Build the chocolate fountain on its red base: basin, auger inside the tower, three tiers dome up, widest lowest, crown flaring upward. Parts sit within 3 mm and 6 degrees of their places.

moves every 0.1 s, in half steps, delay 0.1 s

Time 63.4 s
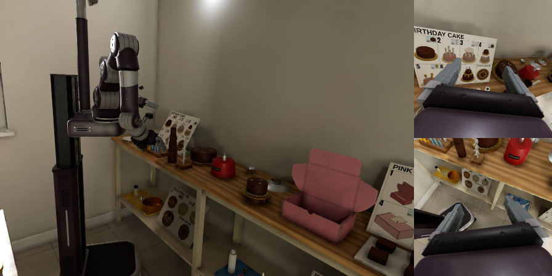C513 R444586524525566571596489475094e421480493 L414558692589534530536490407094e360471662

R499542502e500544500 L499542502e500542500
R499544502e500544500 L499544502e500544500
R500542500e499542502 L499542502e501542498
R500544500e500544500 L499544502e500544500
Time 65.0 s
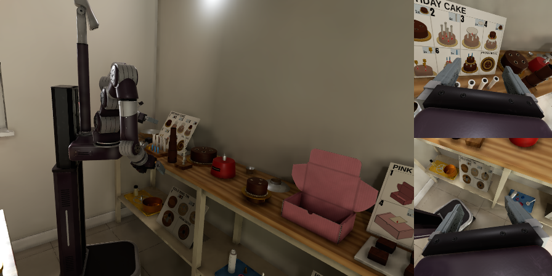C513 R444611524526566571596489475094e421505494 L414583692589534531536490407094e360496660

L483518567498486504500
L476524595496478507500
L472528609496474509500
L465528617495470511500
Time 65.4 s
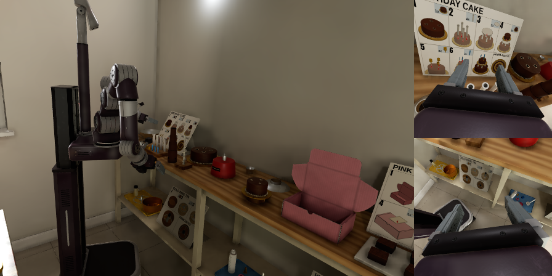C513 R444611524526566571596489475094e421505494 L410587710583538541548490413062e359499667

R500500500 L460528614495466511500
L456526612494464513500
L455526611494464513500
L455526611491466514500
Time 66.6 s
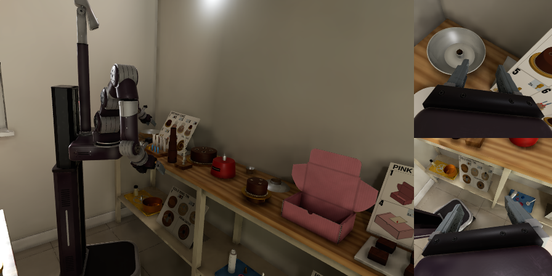C513 R444611524525566571596489475094e421505494 L388606779536565567590496456062e362518694

L472530607494486508500
L477530593495488506500
L481530580496490505500
L485528566498492504500
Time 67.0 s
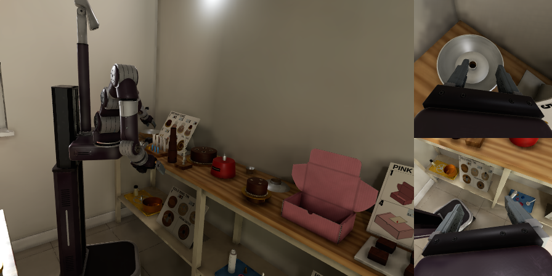C513 R444611524525566570596489475094e421505494 L384613797528570566593498462062e362527703

L488528548500494504500
L494526530
L497516514
L499506506
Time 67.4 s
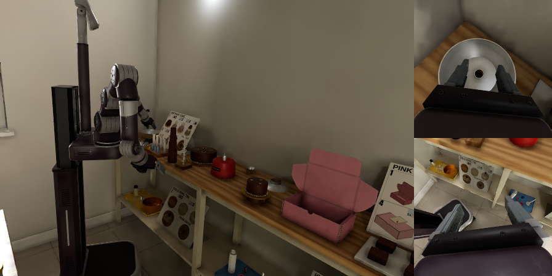C513 R444611524525566570596489475094e421505494 L382619806525571566594500465062e362542709

hold
hold
hold
L501498498
L500508500
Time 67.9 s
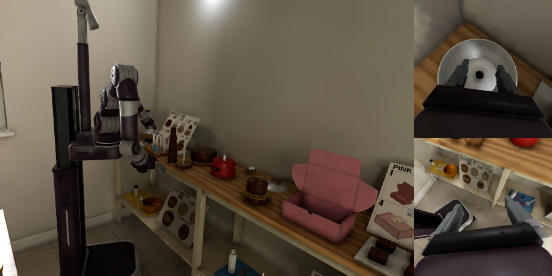C513 R444611524526566570596489475094e421505494 L382620806524571566594500465062e362542709

L499532502
L497554501
L497560501
L497552501
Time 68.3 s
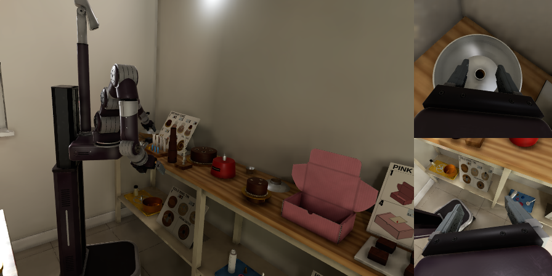C513 R444611524525566570596489475094e421505494 L382628806524571566594500465062e362550710

L500536500
L500518500
hold
hold
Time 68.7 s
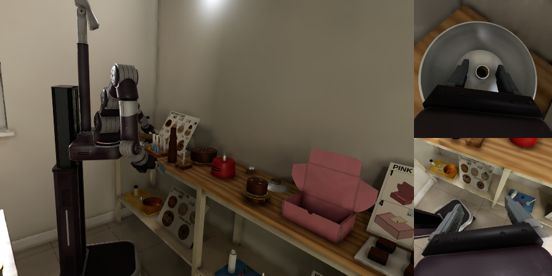C513 R444611524526566570596489475094e421505494 L382635807524571566594500465062e362556711

hold
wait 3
L499496497
hold
hold
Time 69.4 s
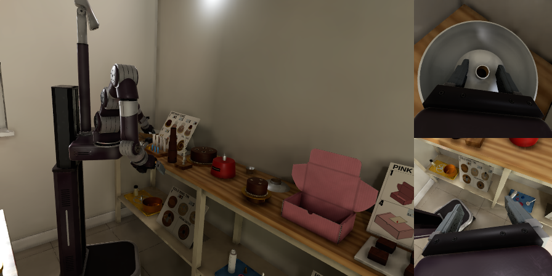C513 R444611524526566570596489475094e421505494 L382634807524571566594500465062e362555711

hold
L499498497500500500460
L499498497500500500460
L500496500500500500460
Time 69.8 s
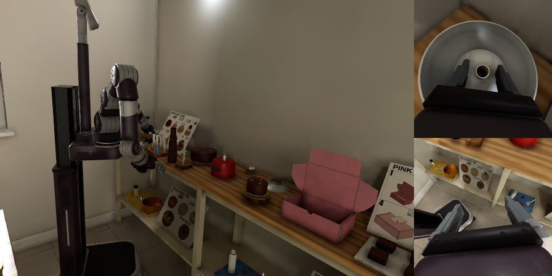C513 R444611524526566570596489475094e421505494 L382634807524571566594500465031e362555711

L500496500500500500469
hold
hold
L499496497
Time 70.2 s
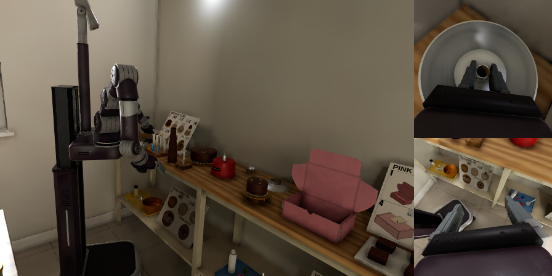C513 R444611524526566570596489475094e421505494 L382634807524571566594500465031e362555711

hold
hold
L497468483
L494440466
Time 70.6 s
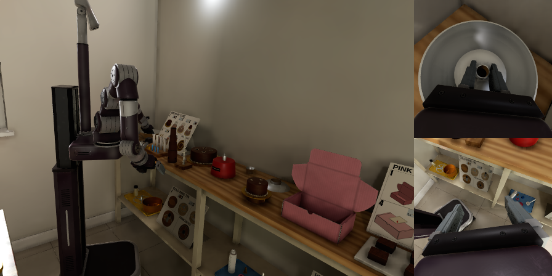C513 R444611524526566570596489475094e421505494 L382633806524571566594500465031e362552710

L489424441
L483426416
L478430403
L479436396498500499500
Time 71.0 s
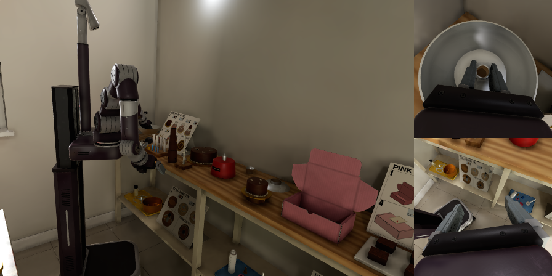C513 R444611524526566570596489475094e421505494 L378618791524570567594500466031e360530702

L480442395
L486444395
L498444394
L511446396
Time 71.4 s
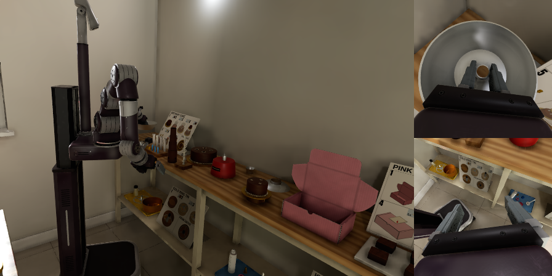C513 R444611524526566570596489475094e421505494 L375606770524570567594500466031e358513686

L526450397
L540452399500504500500
L552456403500508500500
Re499500502 L562458405498512499500e516452426
